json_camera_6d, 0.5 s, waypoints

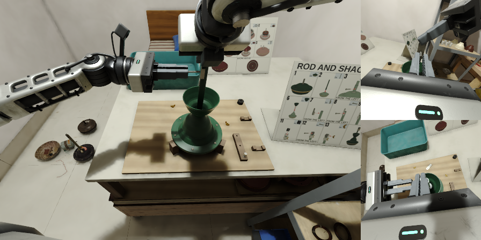R 50 -146 346, -3 -6 100, 100 -3 3, 2. L 7 -120 371, 100 0 4, 2 75 -66, 9. Base. Head 8 49. Camera 514, 0 -66 -75
{"right": {"position": [0.050, -0.146, 0.346], "rotation": [-0.026, -0.998, -0.057, 0.999, -0.027, 0.028], "gripper": 0.002}, "left": {"position": [0.007, -0.120, 0.371], "rotation": [0.029, -0.660, -0.751, 0.021, 0.751, -0.660], "gripper": 0.009}, "base": [0.000, 0.000, 0.000], "head": [0.146, 0.851]}

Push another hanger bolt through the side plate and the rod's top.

{"right": {"position": [0.050, -0.146, 0.346], "rotation": [-0.026, -0.998, -0.057, 0.999, -0.027, 0.028], "gripper": 0.000}, "left": {"position": [0.016, -0.120, 0.371], "rotation": [0.029, -0.660, -0.751, 0.021, 0.751, -0.660], "gripper": 0.000}, "base": [0.000, 0.000, 0.000], "head": [0.144, 0.850]}
